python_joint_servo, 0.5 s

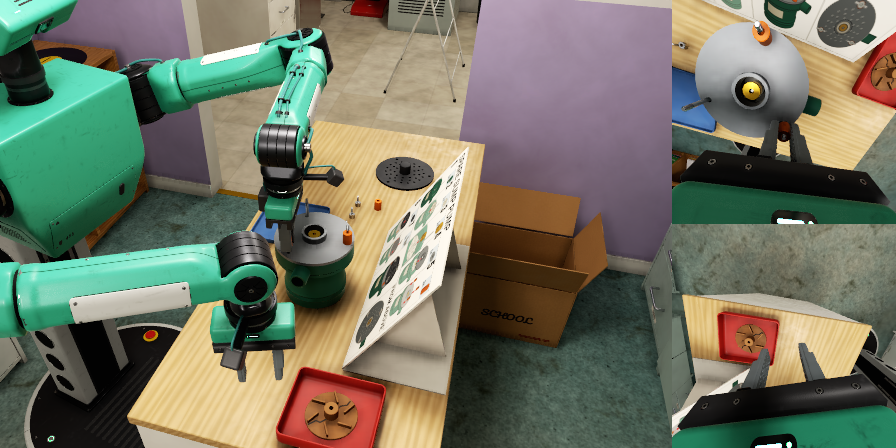R joints 112 33 -109 79 -71 86 -78, 687 -217 179, 1 0 -100, -86 -50 -1, 42. L joints 107 25 -96 97 104 -89 90, 571 61 175, 0 0 -100, 33 -94 0, 17. Torso joints 604. Base. Camera 1014 -631 873, -34 70 -63, 90 45 1
right.servo_j([1.949, 0.576, -1.910, 1.381, -1.247, 1.500, -1.357])
right.gripper.move(0.042)
left.servo_j([1.860, 0.443, -1.683, 1.697, 1.822, -1.554, 1.572])
left.gripper.move(0.017)
torso.move(0.604)
base.move(0.000, 0.000, 0.000)

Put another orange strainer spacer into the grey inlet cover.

left.servo_j([1.841, 0.446, -1.691, 1.706, 1.803, -1.539, 1.577])
left.gripper.move(0.000)
